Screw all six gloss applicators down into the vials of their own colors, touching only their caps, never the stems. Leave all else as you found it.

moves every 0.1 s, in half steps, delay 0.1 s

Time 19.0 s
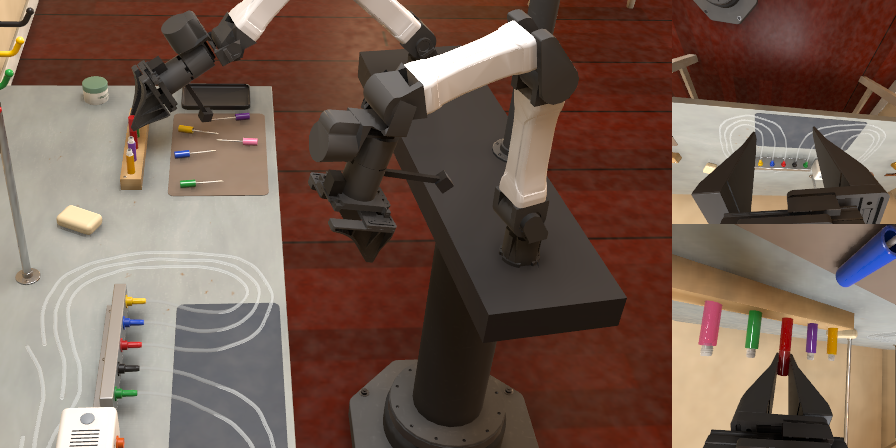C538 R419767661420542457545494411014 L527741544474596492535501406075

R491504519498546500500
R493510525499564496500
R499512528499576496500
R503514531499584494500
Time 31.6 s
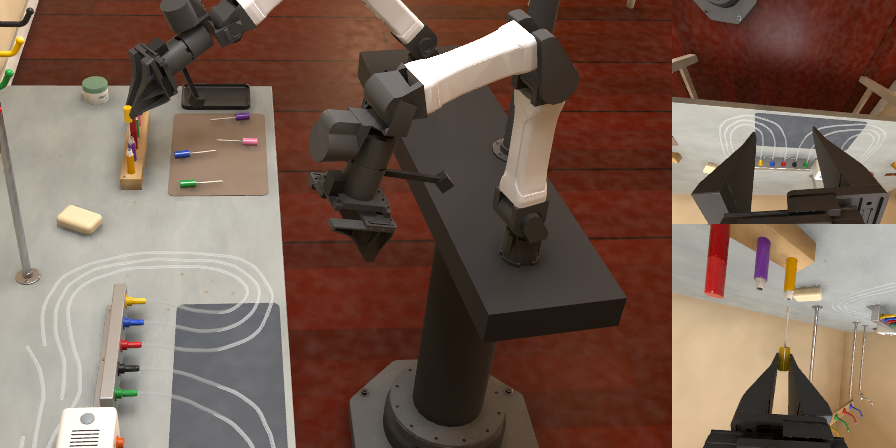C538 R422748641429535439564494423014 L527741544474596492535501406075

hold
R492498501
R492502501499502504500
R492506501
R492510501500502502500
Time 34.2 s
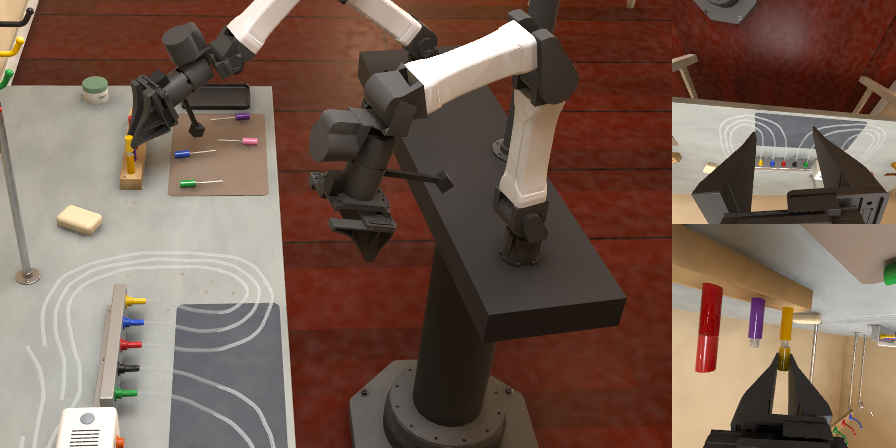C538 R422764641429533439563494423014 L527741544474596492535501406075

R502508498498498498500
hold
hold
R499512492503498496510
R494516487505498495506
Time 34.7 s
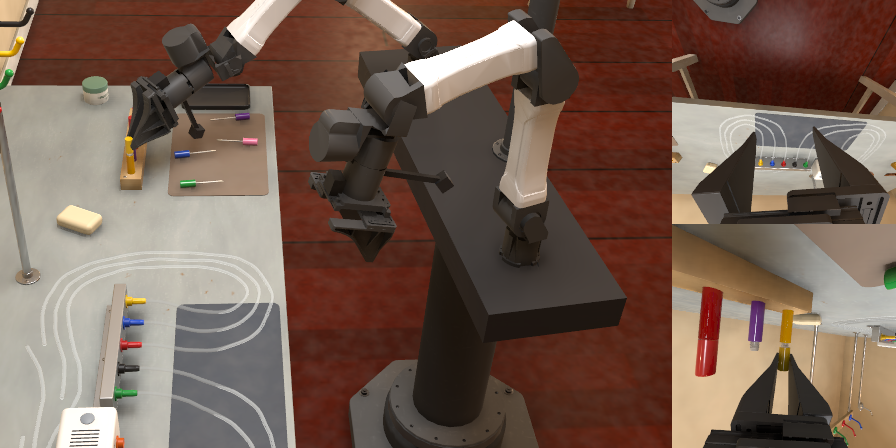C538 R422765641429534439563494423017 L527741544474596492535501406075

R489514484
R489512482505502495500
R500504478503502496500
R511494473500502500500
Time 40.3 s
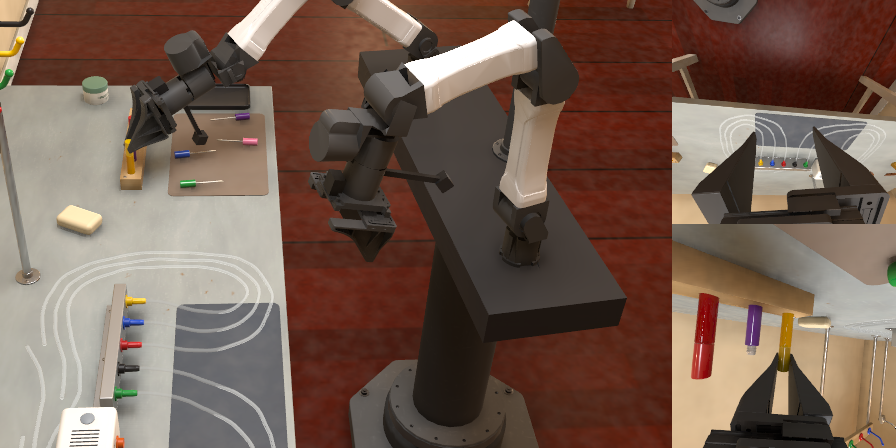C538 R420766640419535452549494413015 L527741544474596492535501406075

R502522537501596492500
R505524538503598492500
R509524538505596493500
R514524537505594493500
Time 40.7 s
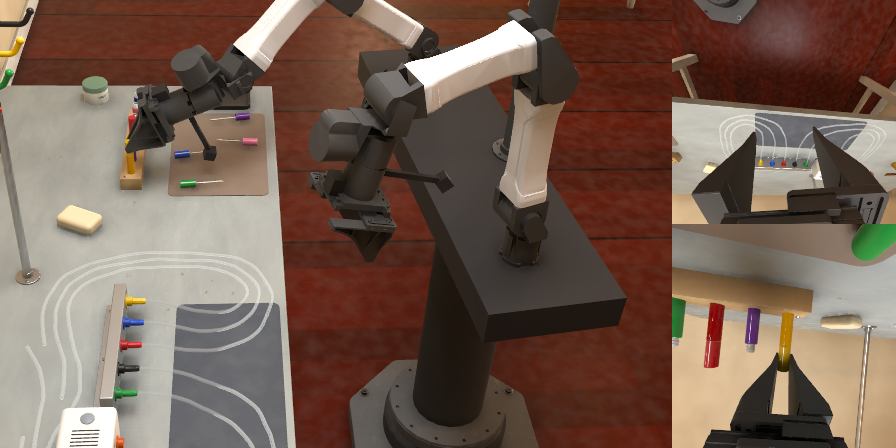C538 R420766640408535486512493401015 L527741544474596492535501406075

R514520533505584493500
R515516527505572493500
R513510517503554496500
R511506508502536498500
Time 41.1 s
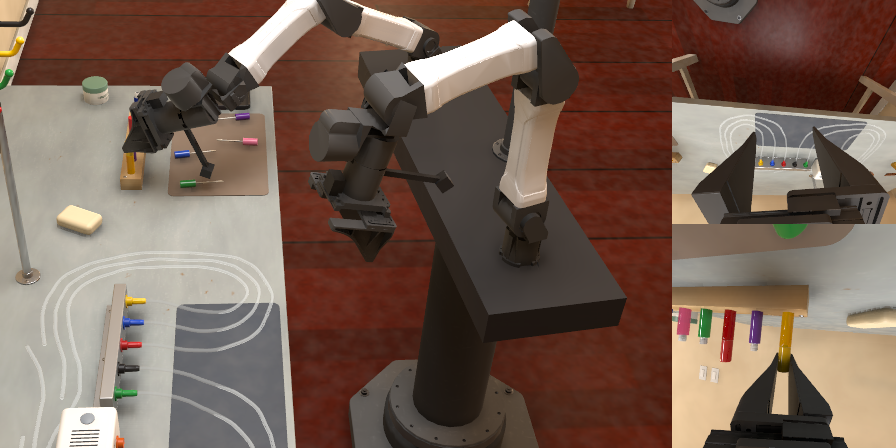C538 R419766641409536519476492403015 L527741544474596492535501406075

R511504506
hold
R511506504502508498500
hold
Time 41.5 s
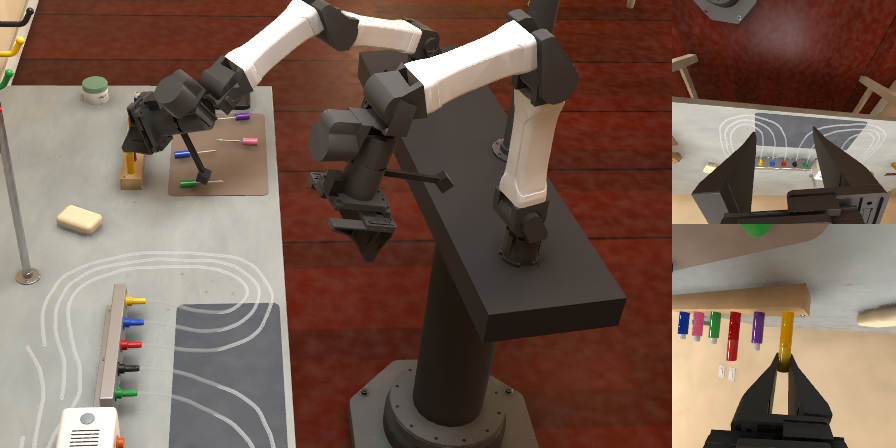C538 R419766641411536528467491406014 L527741544474596492535501406075

hold
R508504503502504498518
R508502501
R516494501500502498500
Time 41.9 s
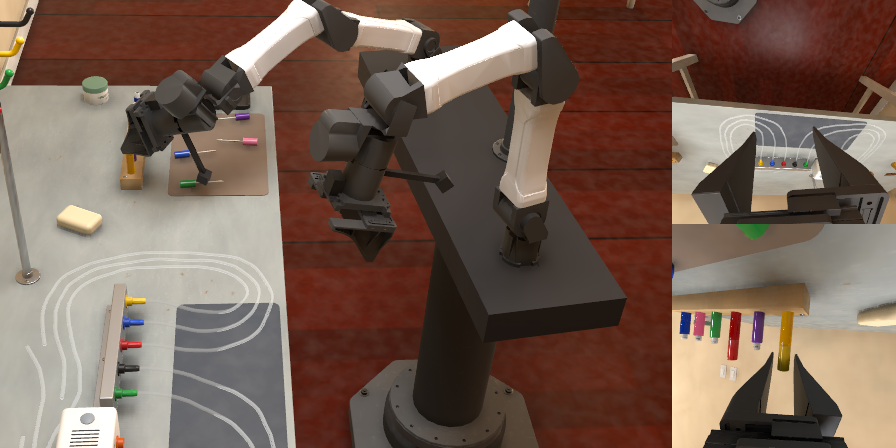C538 R419766641411536529466491406032 L527741544474596492535501406075

R525484498500500498500
R546484490499494492500
R561482478501486484500
R565500477504474466500
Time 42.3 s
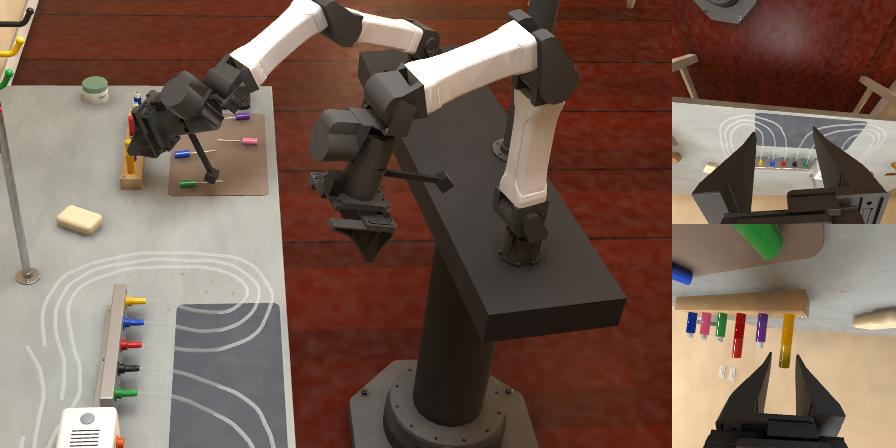C538 R423765640412538528467493406032 L527741544474596492535501406075

R564524481508460446500
R571552490509450428500
R584572499510442412500
R599576505504438407500
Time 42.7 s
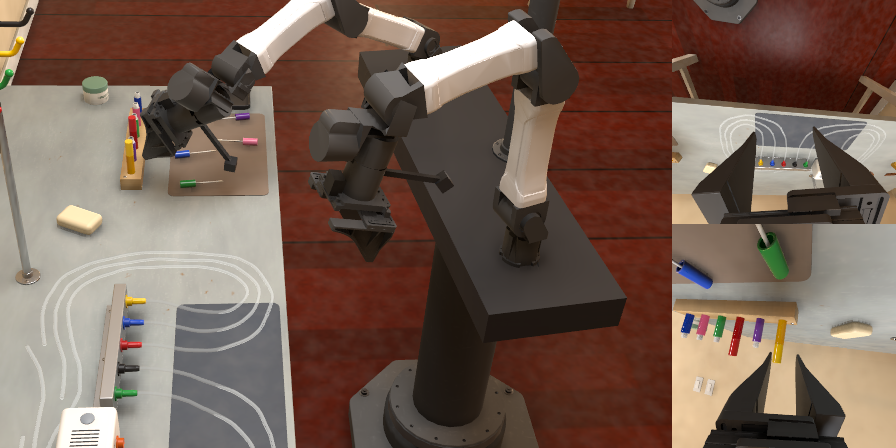C538 R430766637417554516480499402032 L527741544474596492535501406075

R610576508499440406500
R614574508497448412500
R605560505493458426500
R581544504494470444500
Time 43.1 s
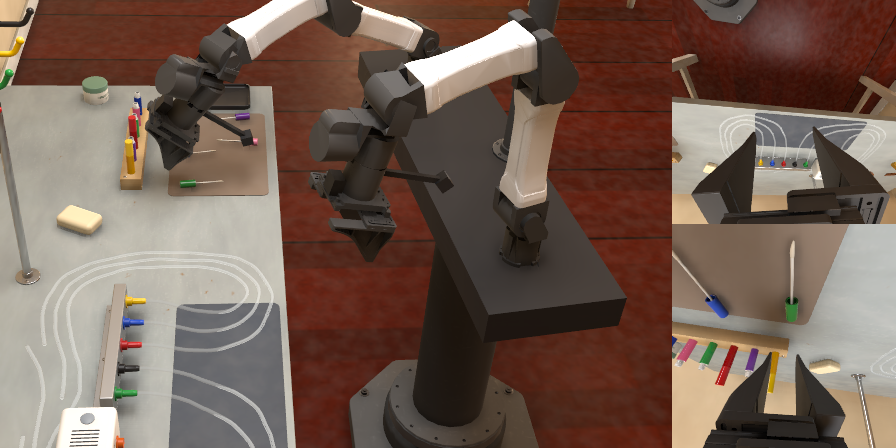C538 R440774638441580498505500400032 L527741544474596492535501406075

R560532507
R538520503498486475500
hold
hold
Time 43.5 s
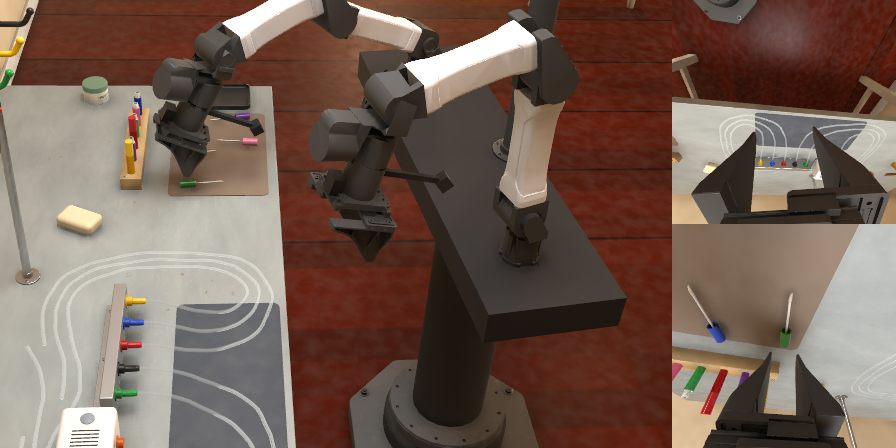C538 R447777639456590491513496401032 L527741544474596492535501406075

hold
R499512496498498500500
R491518492497498504500
R487534492
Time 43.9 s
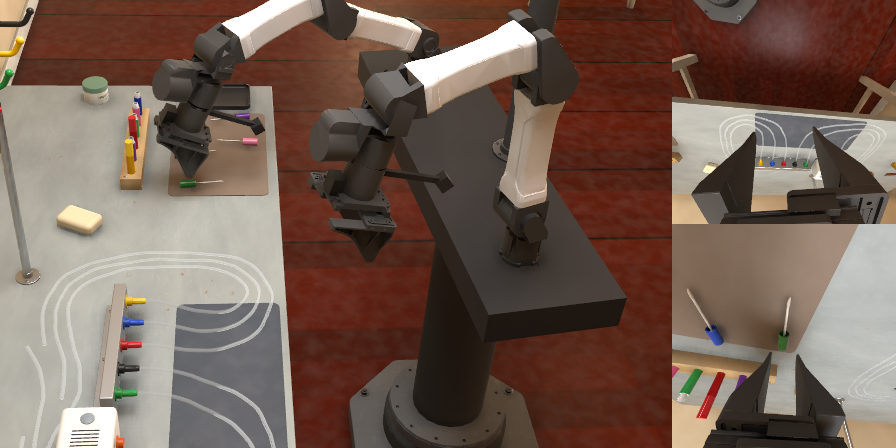C538 R448778638458590490515496401032 L527741544474596492535501406075

R487544492
R492548497498498502500
R498542502
hold
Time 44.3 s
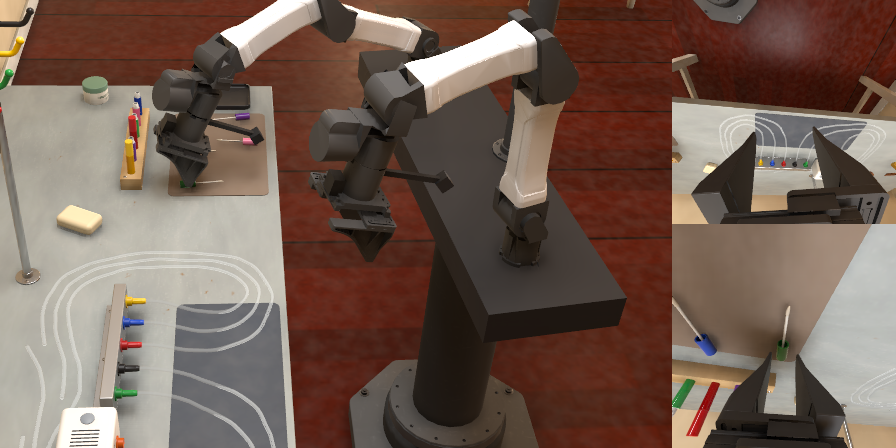C538 R448784638458590490515496401032 L527741544474596492535501406075

R496514497498498502500
hold
hold
R495502495498498502479
hold
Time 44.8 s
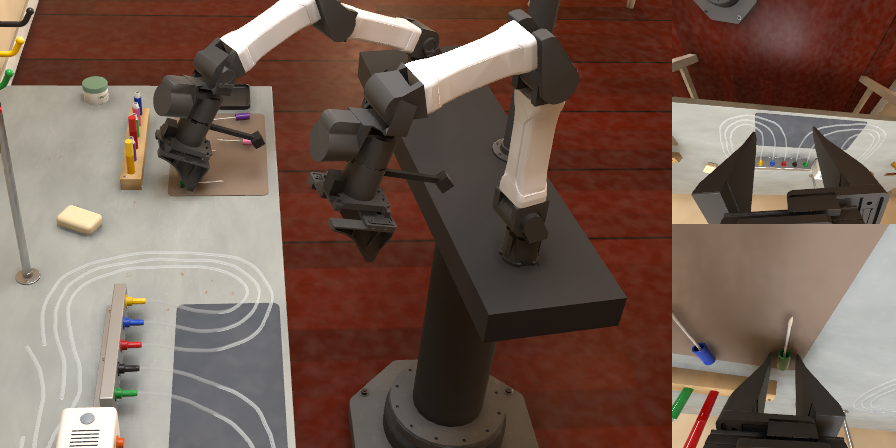C538 R448786639459590490515496401032 L527741544474596492535501406075

hold
R496504497
hold
R496504497500498502496
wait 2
R504488501500502500500
R509474504500506498500
R517470509501520496500
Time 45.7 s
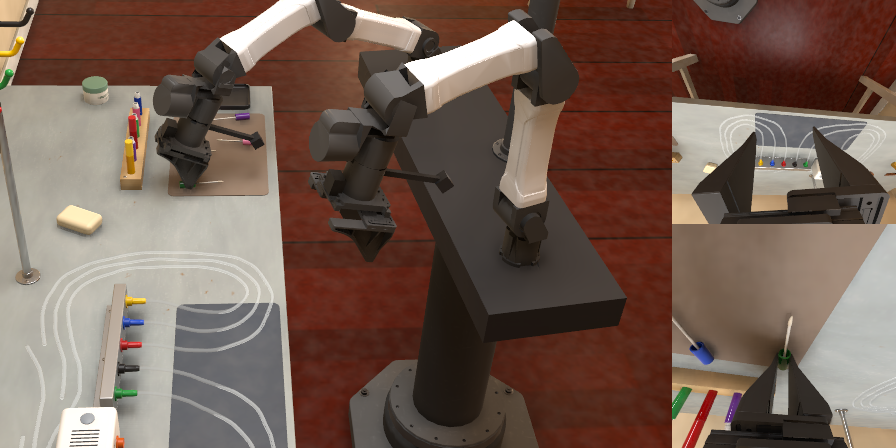C538 R448786638458590489515495401014 L527741544474596492535501406075

R526470515499538494500
R540480525499562492500
R557488535500582490500
R566494540500598490500
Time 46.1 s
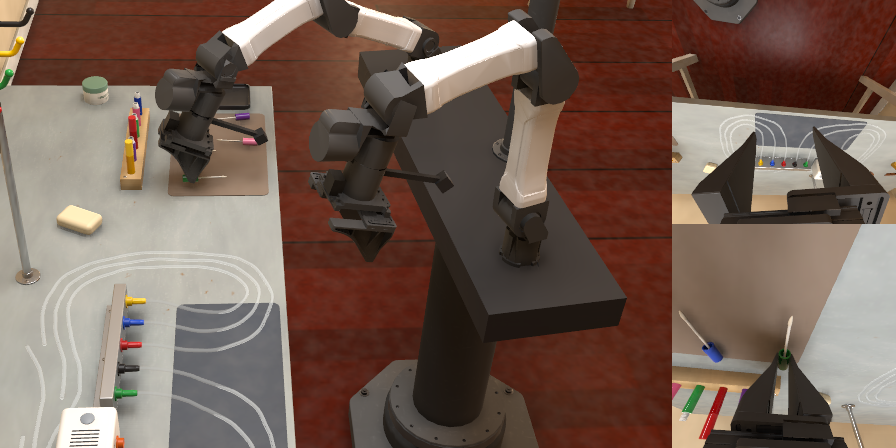C538 R451782639459591493505494400014 L527741544474596492535501406075

R567496545501606496500
R562498550502610500500
R557498555503608507500
R547500555504598511500
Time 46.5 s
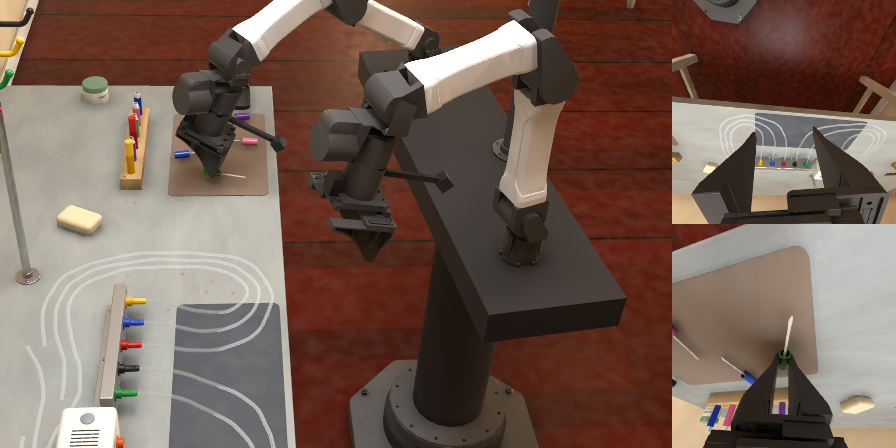C538 R461782644464593510464496407014 L527741544474596492535501406075

R538502549506584513500
R522514534504560513500
R509522518
R501522508
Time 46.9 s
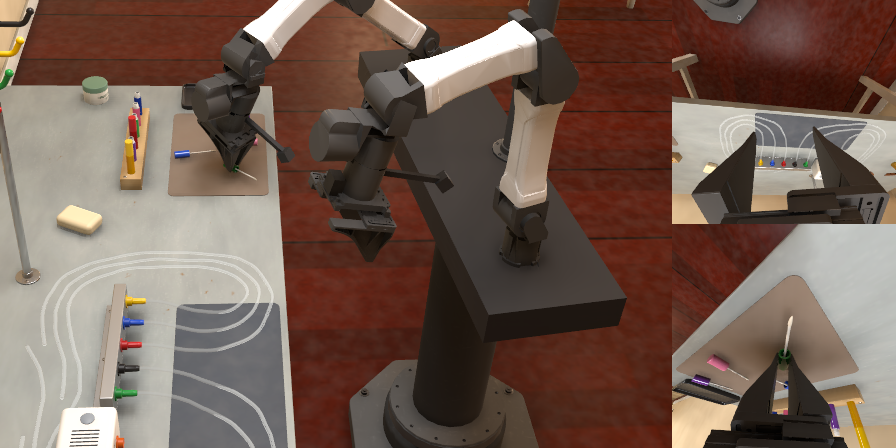C538 R469784651469592526431497428014 L527741544474596492535501406075

R496516501
R494512499
hold
R494504499499502504500
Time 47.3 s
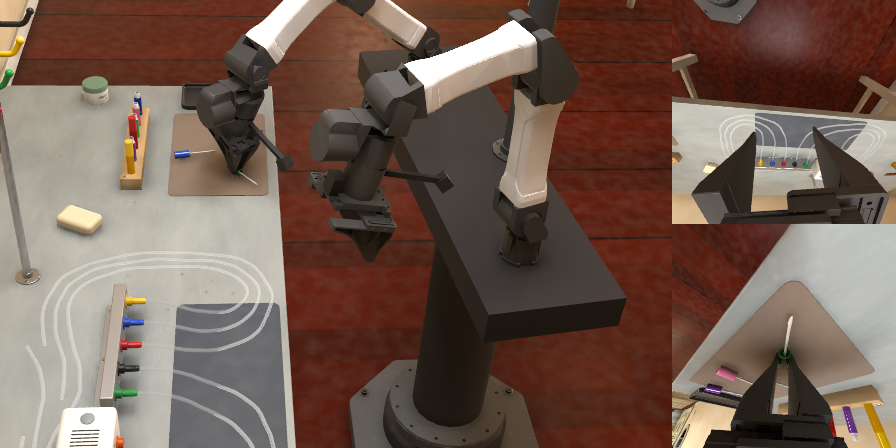C538 R470786652470591529425496434014 L527741544474596492535501406075

hold
R496504497498502502518
R497506495
R501504494496500499500
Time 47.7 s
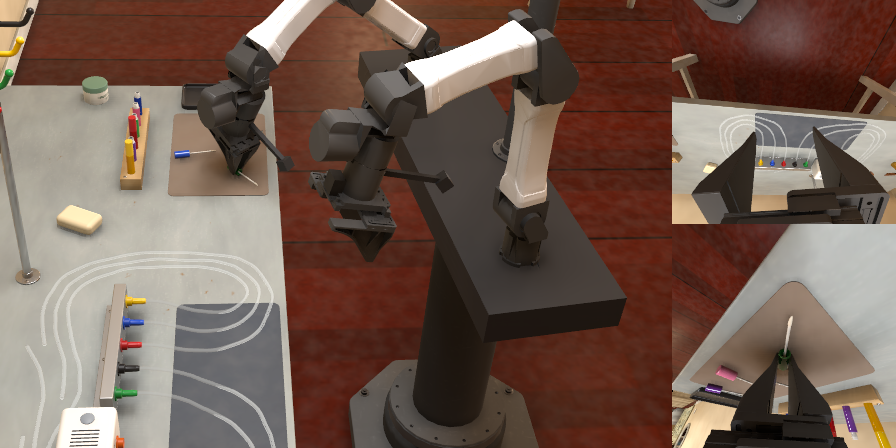C538 R469786653469591529425496434016 L527741544474596492535501406075

R513496494492496488500
R521488496484494477500
R528486493469492460500
R532486490457492446500
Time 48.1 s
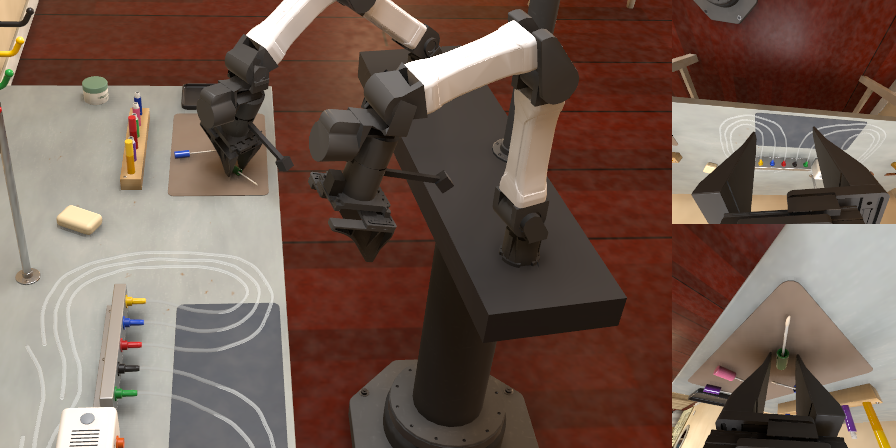C538 R469786652470591527425495435032 L527741544474596492535501406075

R531486487446492438500
R531490485441492435500
R533496488439492432500
R531494487439494434500
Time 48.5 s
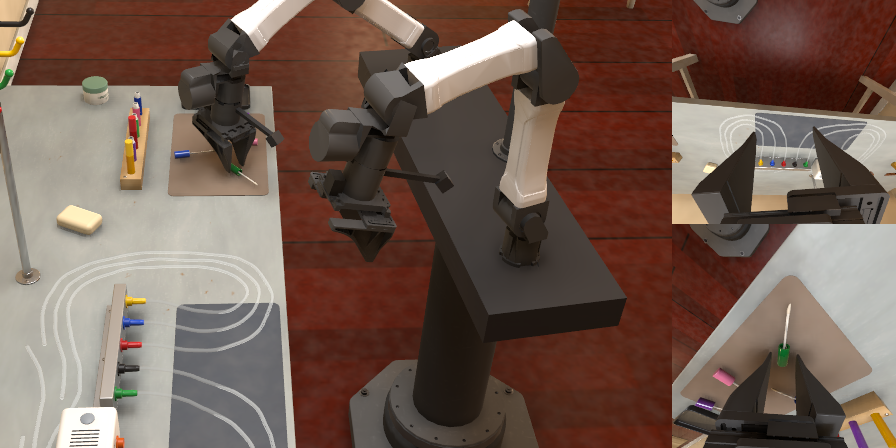C538 R469784653491599507424498435032 L527741544474596492535501406075

R524494490443494441500
R520496491452496451500
R518498493464496463500
R513500494476498475500
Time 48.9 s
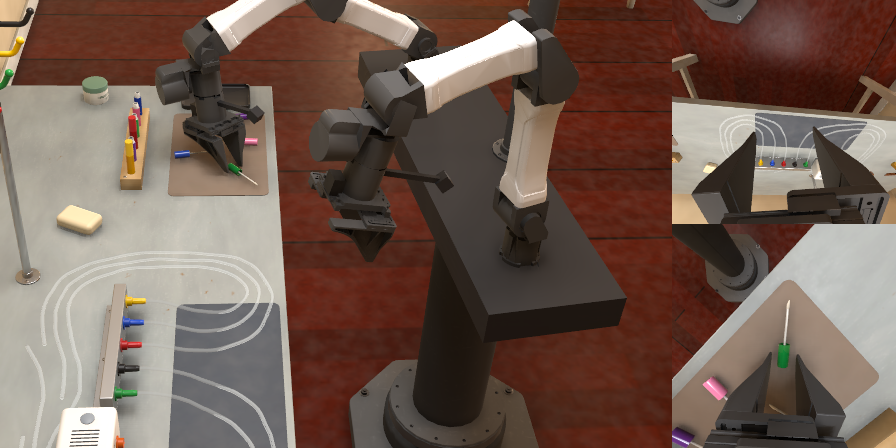C538 R469785653516597482424500435032 L527741544474596492535501406075

R511500496
R509498497492498490500
hold
hold
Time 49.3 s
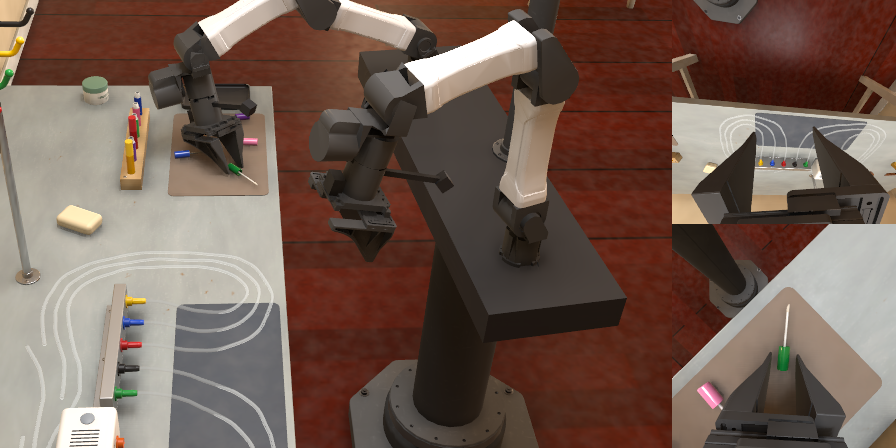C538 R470786653525593473424501435032 L527741544474596492535501406075

R506500499497498495479
R506502499
R506502499498498498500
hold
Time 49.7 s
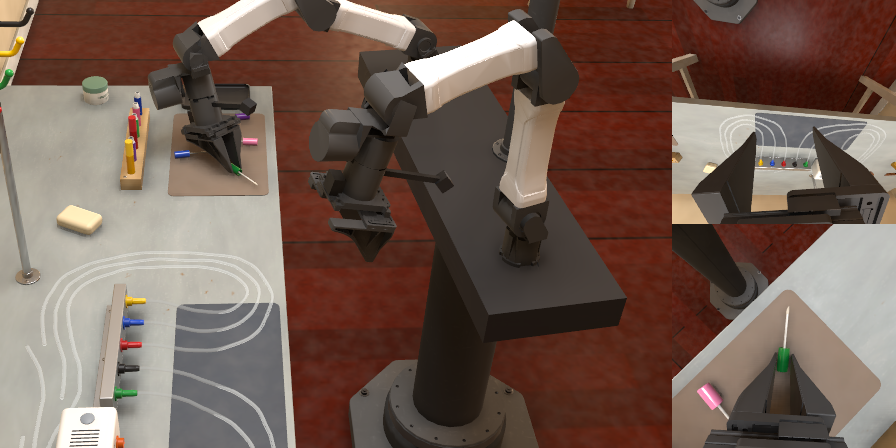C538 R470785652526592472425501434015 L527741544474596492535501406075

hold
R502500500498500500496
hold
hold
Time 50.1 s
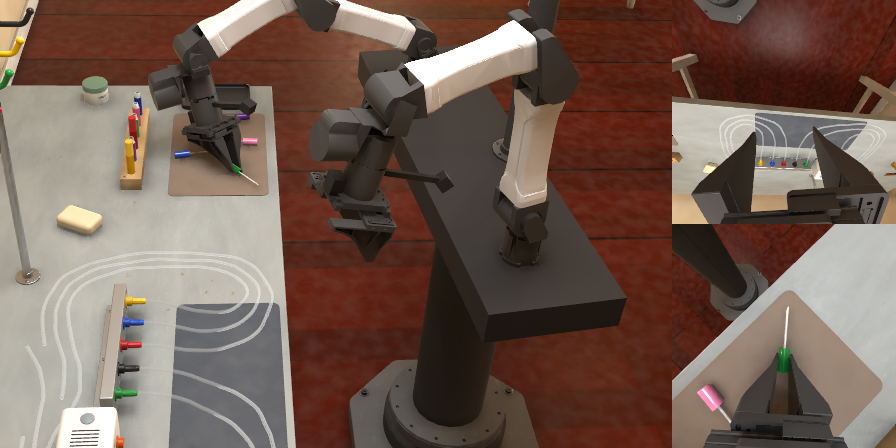C538 R470786652527592472425501434015 L527741544474596492535501406075

R502480502502498500500
R502460502502496502500
R486444501496490513500
R467436500487482528500
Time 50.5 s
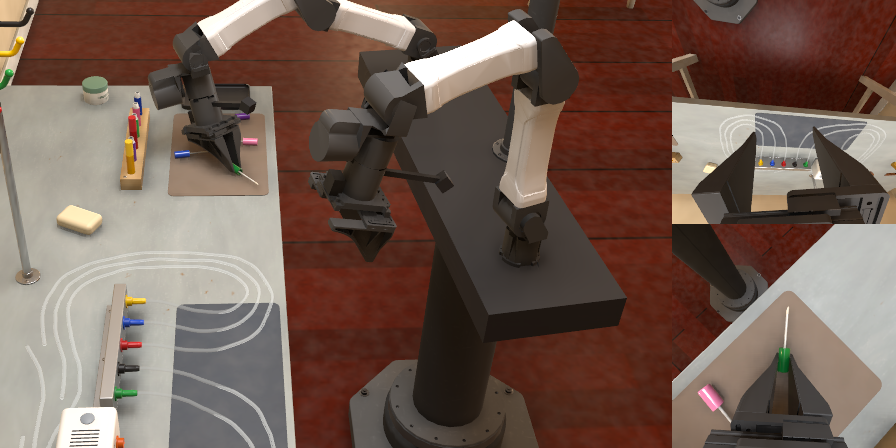C538 R470784652526592471424501434014 L527741544474596492535501406075

R445440500477470547500
R425444501472458564500
R408442504469448580500
R397438506470442590500
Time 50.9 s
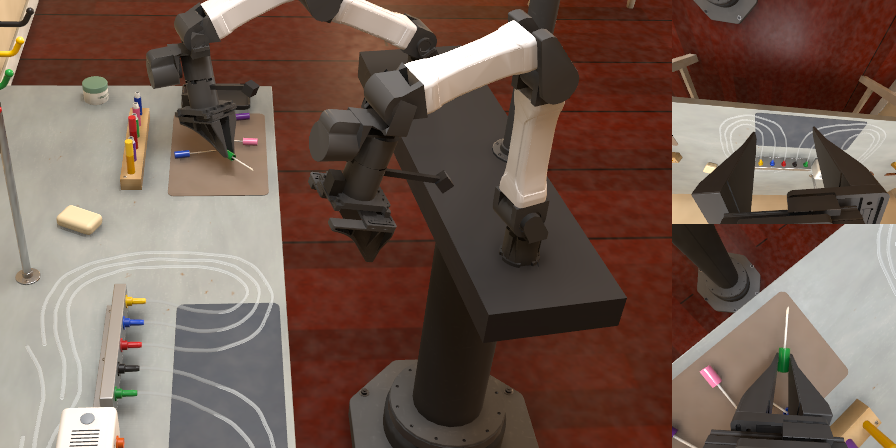C538 R465775652516593466431486429014 L527741544474596492535501406075

R390432511474440599500
R383428516479442604500
R381426519485442607500
R378426525490446610500
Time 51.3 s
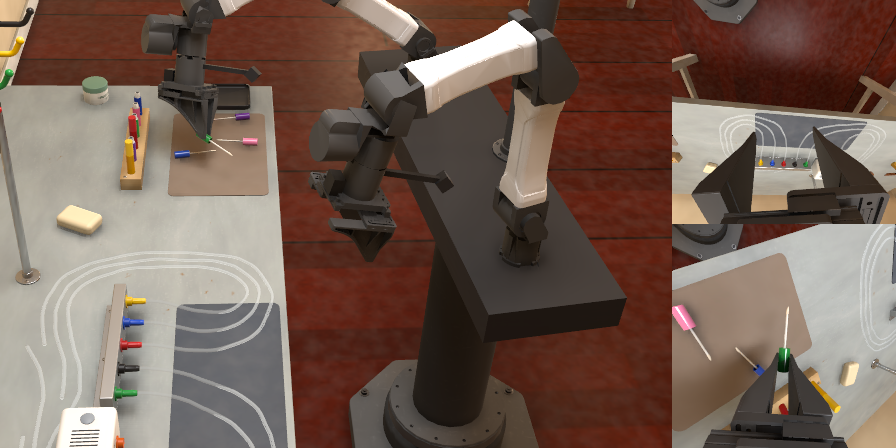C538 R453767655489589456461456419014 L527741544474596492535501406075

R379426527496448613500
R381424527502450614500
R383420530507454617500
R385418530513456620500
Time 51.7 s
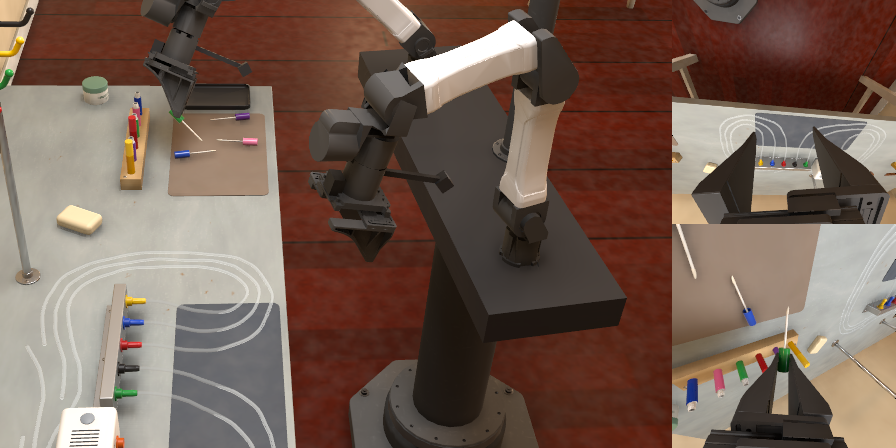C538 R440759661461577449503445416014 L527741544474596492535501406075

R392416536519462619500
R400416539522466618500
R414422539523472610500
R428434540523478598500
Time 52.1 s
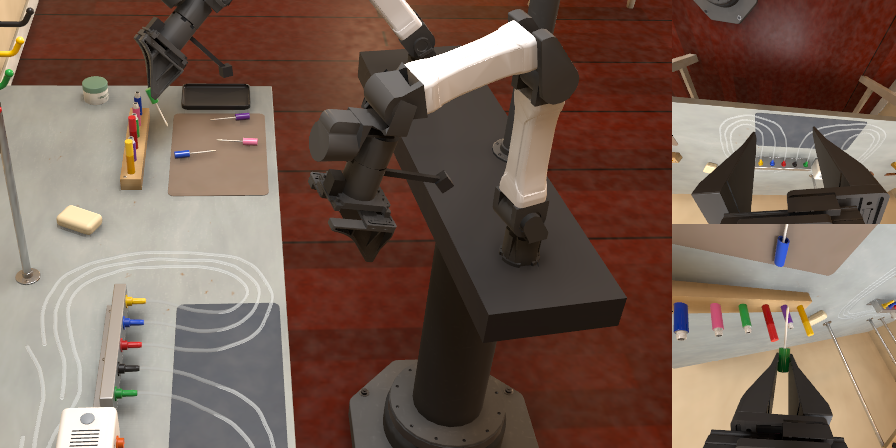C538 R428752667438556445540463417014 L527741544474596492535501406075

R443460533521486575500
R457484523517494552500
R468492510
R477496502505500519500
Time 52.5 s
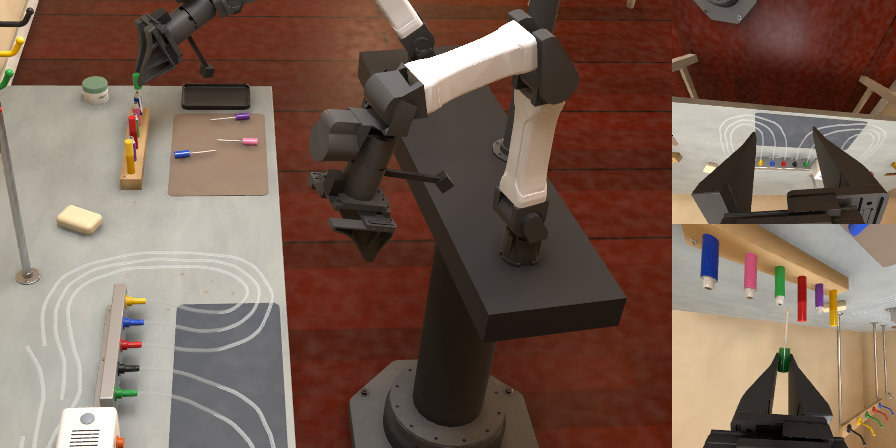C538 R421748673426539444556488418014 L527741544474596492535501406075

R484500499
hold
hold
hold
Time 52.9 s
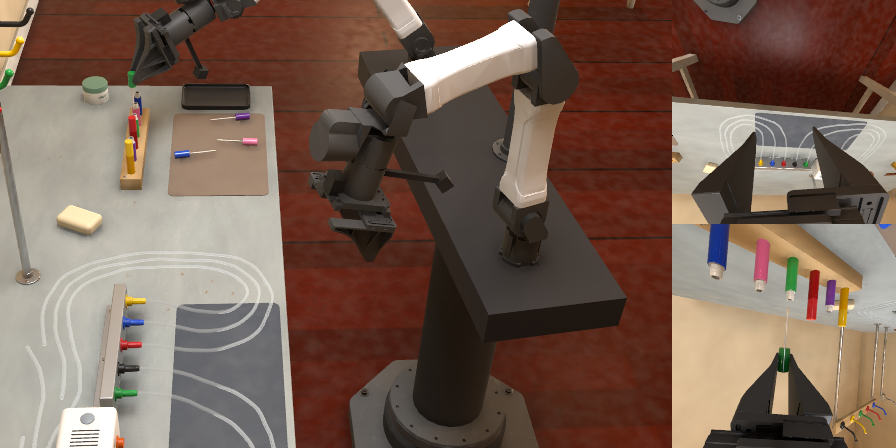C538 R418748673424535445557493418014 L527741544474596492535501406075

R500504498500498500500
R505508495500494498500
R503506492500492500500
R502506490501492504500
R499514492
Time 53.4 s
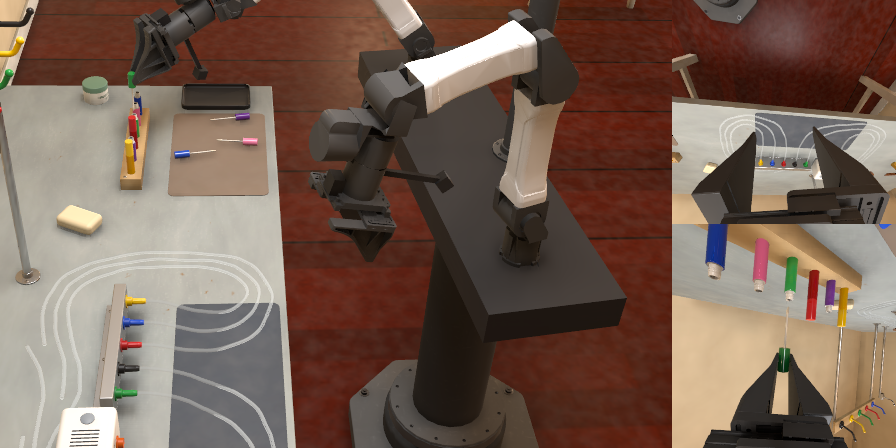C538 R419749672425534444558493419014 L527741544474596492535501406075

R499522494502496502500
R498526498
R500522498
hold
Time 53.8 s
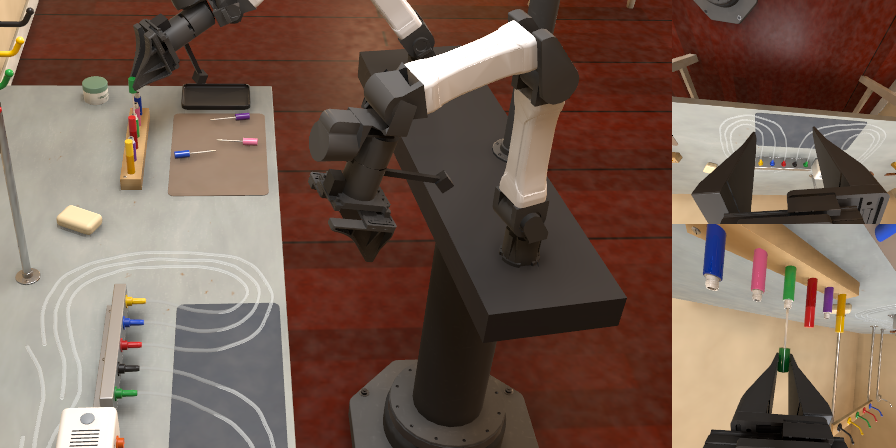C538 R419752672426535443558493419014 L527741544474596492535501406075

hold
hold
R497504495
R497510495499498504500
R496522497499500504500
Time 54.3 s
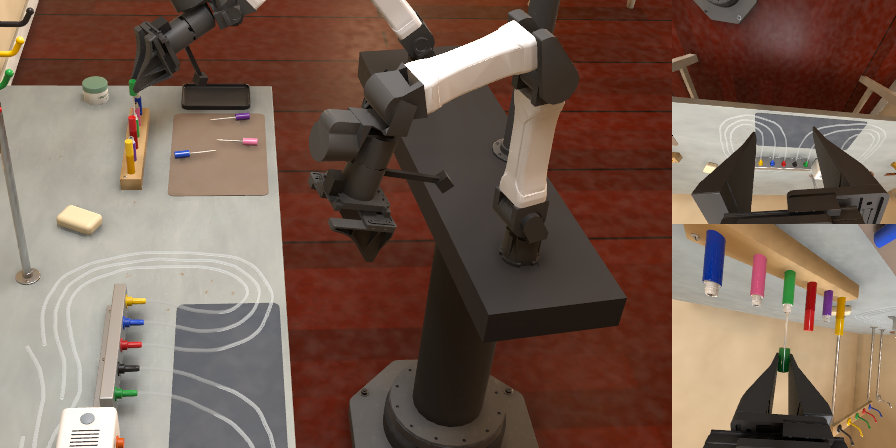C538 R419753672425535443558493419014 L527741544474596492535501406075

R494534499497502504500
R494544499
R494548497
R494544499498504502500
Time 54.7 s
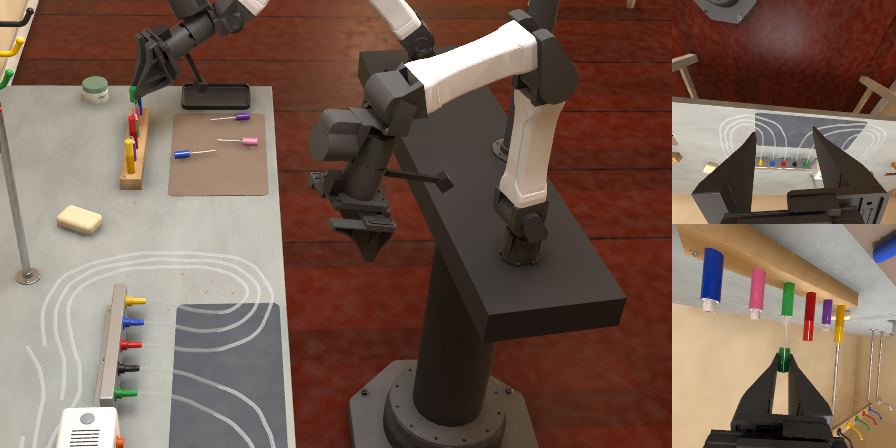C538 R419758672426535443558493419014 L527741544474596492535501406075

R494538499
R494528501
R496520501500502502500
hold
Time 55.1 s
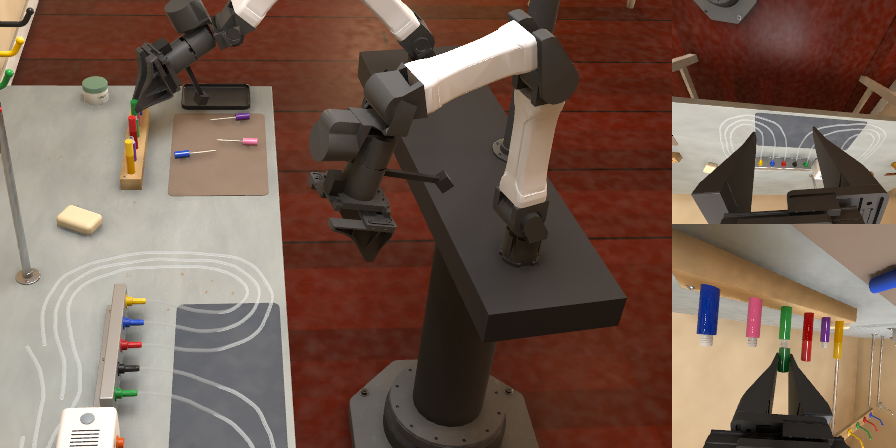C538 R419764672425535444558493419014 L527741544474596492535501406075

R500512502
hold
hold
R494512497502502498510
R487514492507502497506
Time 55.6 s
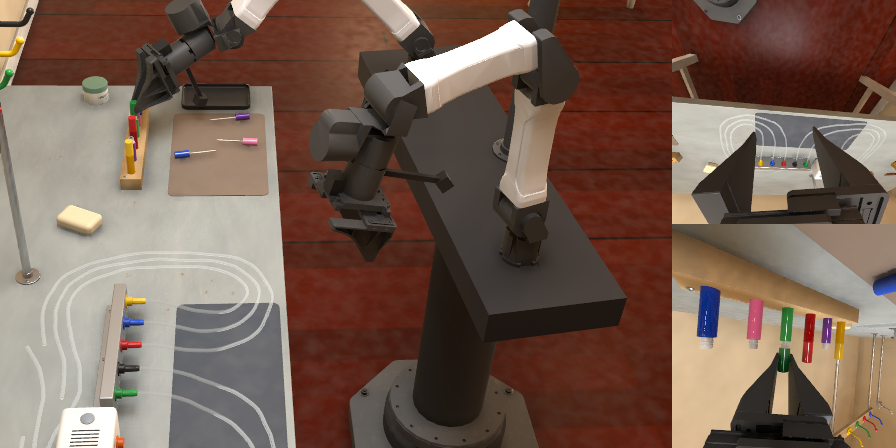C538 R418765672425534444558493419017 L527741544474596492535501406075

R482512487
R483506483506504499500
R496502475502504500500
R512496470500504502500
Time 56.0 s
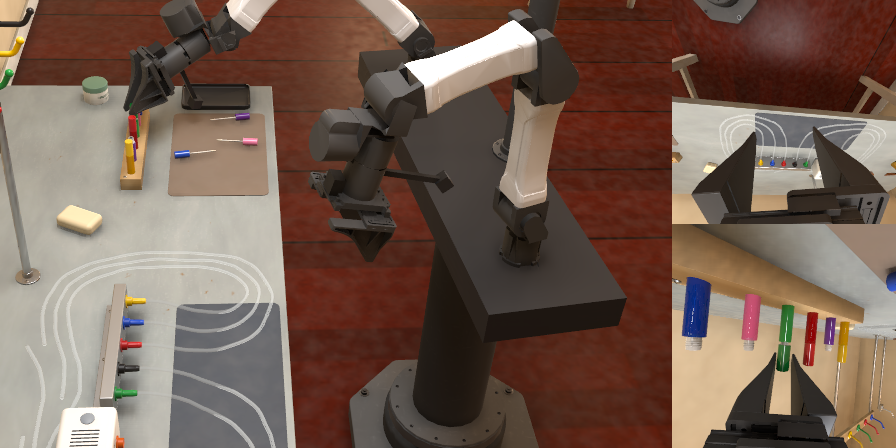C538 R416765669424534444557494418020 L527741544474596492535501406075

R525496476498498502500
R533502486498492502500
R531512499499486494500
R518524513498484489500
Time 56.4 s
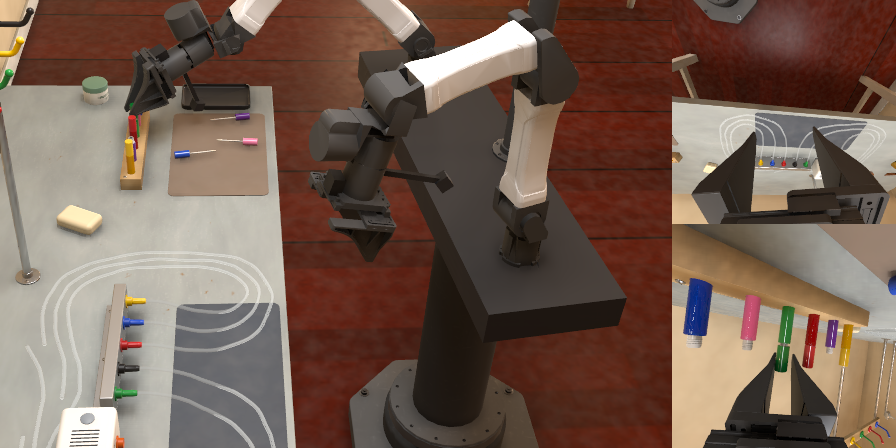C538 R417765669421533449554498416021 L527741544474596492535501406075

R501526529499484486500
R484526542
R476522532500496490500
R472518521501504492500
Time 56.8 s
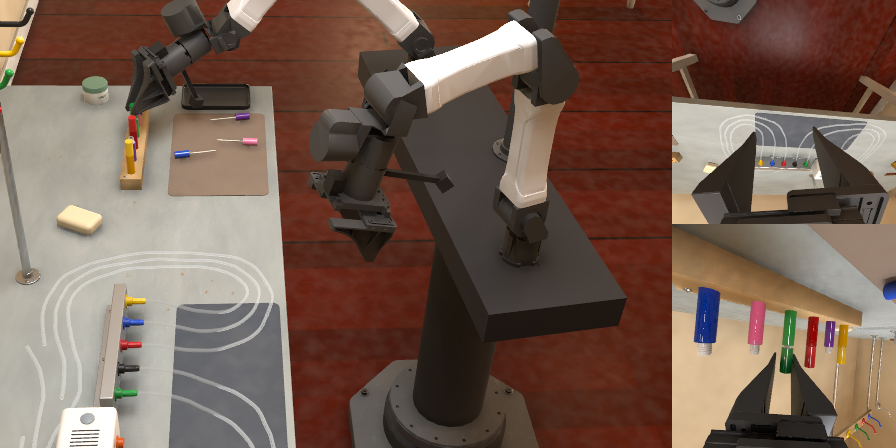C538 R416766672426535442559493420021 L527741544474596492535501406075

R461516511505512495500
R456514506
R457508502506518499500
R466504498508520501500
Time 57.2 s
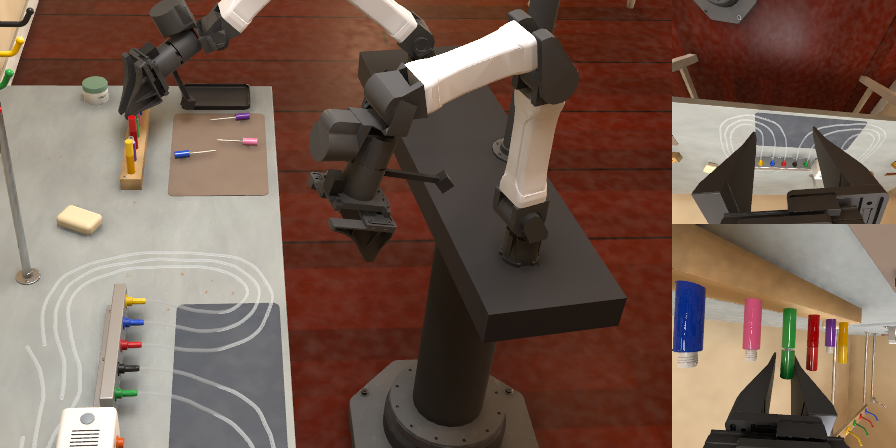C538 R412766670429535439562490422021 L527741544474596492535501406075

R490494478505518507500
R514484456504516511500
R529482452500508510500
R528476466
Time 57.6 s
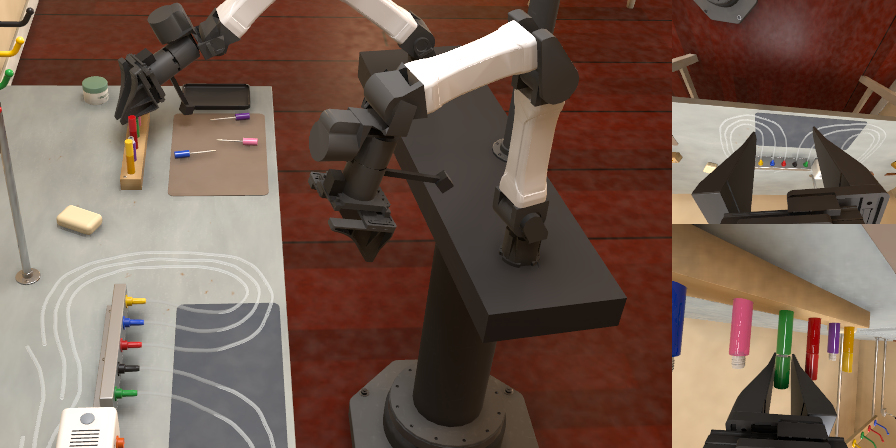C538 R412767666425536445557494418021 L527741544474596492535501406075

R535474476495494507500
R544474479493484505500
R550478483
R547482486491478503500
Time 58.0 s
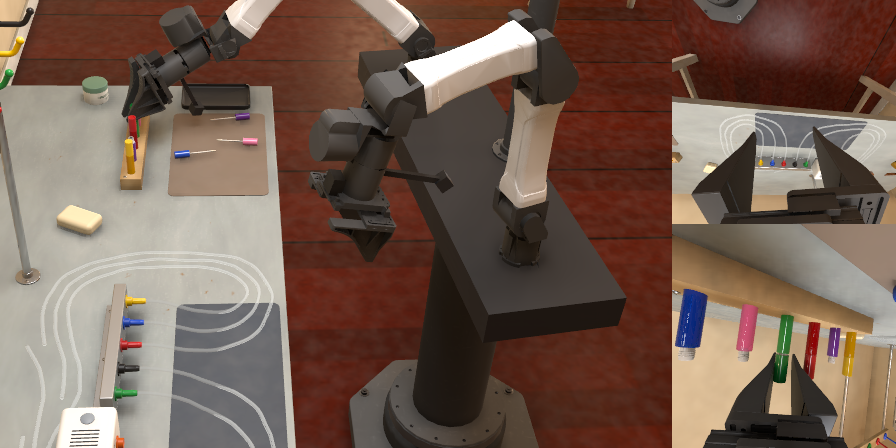C538 R416767668420537452551498414021 L527741544474596492535501406075

R529492499492476499500
R505502515493476495500
R485504528
R473506536497488495500
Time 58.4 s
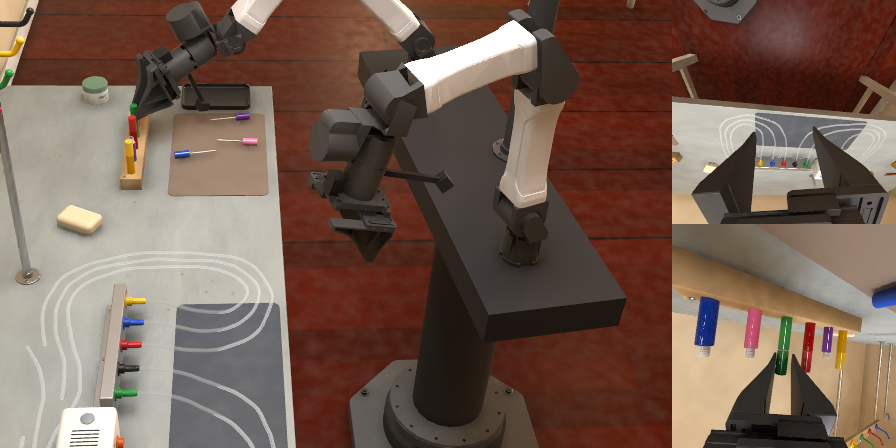C538 R418766671423536447555496417020 L527741544474596492535501406075

R470514521499496492500
R459514511501506494500
R451510503505512497500
R447506499506516501500
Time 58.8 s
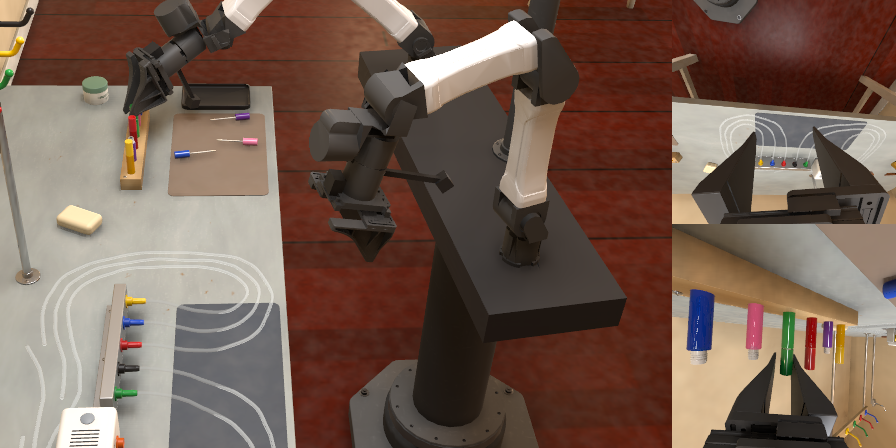C538 R414766671429536440561490422021 L527741544474596492535501406075

R461496493505518505500
R478486486504518511500
R503486470
R527486454500510510500
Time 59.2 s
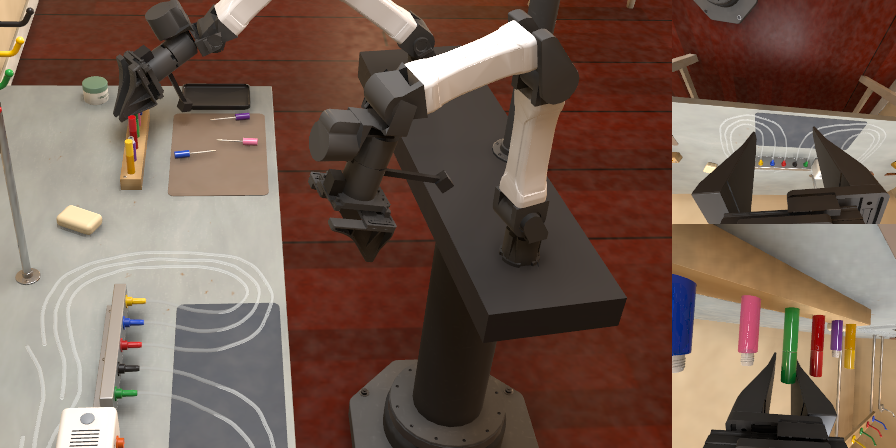C538 R411767668426536443559492419020 L527741544474596492535501406075

R533482463498504510500
R535480476497496508500
R546482484495488503500
R553488489
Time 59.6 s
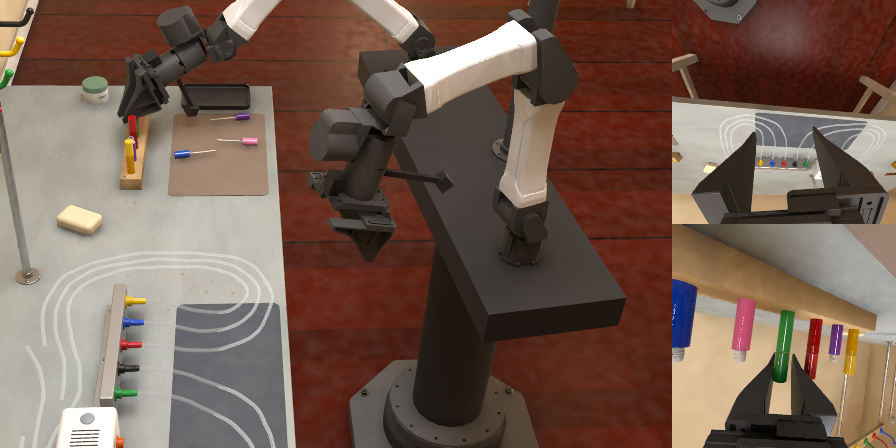C538 R414766667421534450553498415021 L527741544474596492535501406075

R552492491494482497500
R544498492
R531508495494480489500
R520518500495478485500
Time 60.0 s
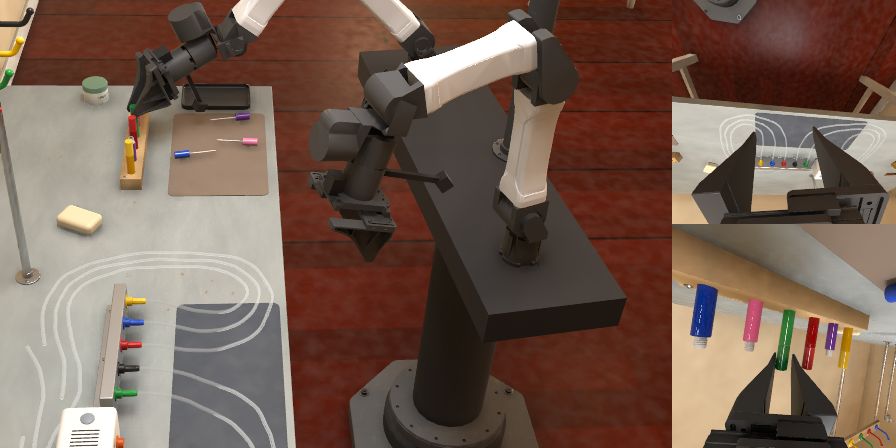C538 R418765670420533450553500415021 L527741544474596492535501406075

R516520503497472485500
R512518502498470487500
R508518503499474492500
R506512499501478494500
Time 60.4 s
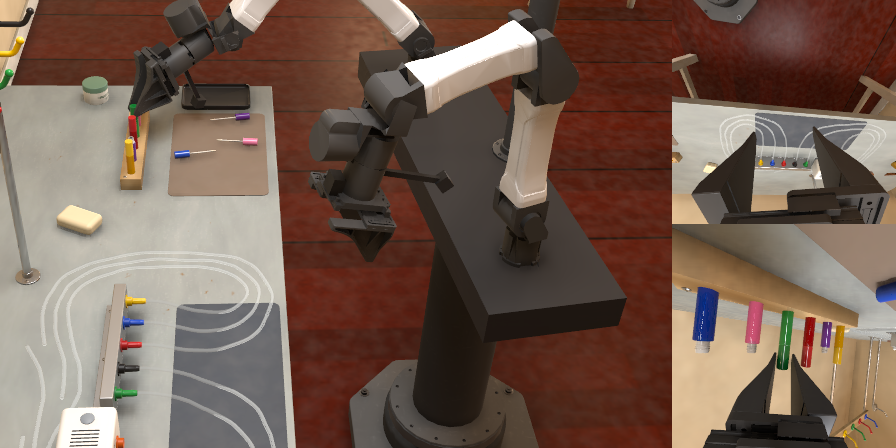C538 R418766671426535442561495421020 L527741544474596492535501406075

R507510497
hold
hold
hold
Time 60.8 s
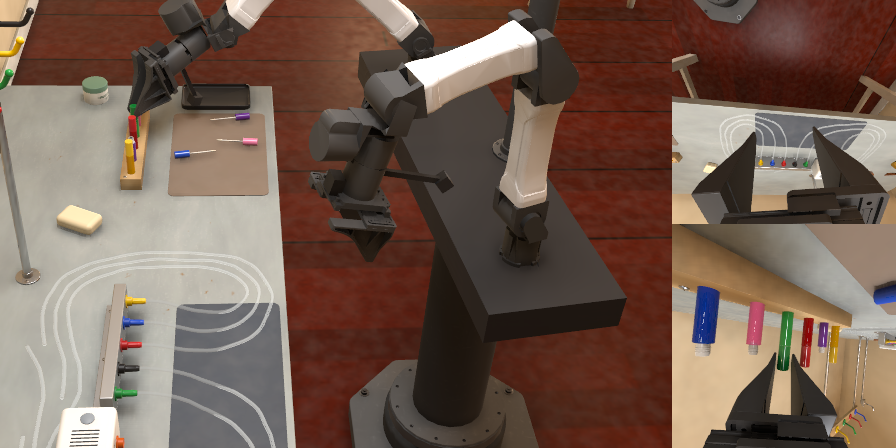C538 R418766672431535437566495425020 L527741544474596492535501406075

R502508500500498498491
R498504502500502500500
R491494504498514502500
R482484507495530503495
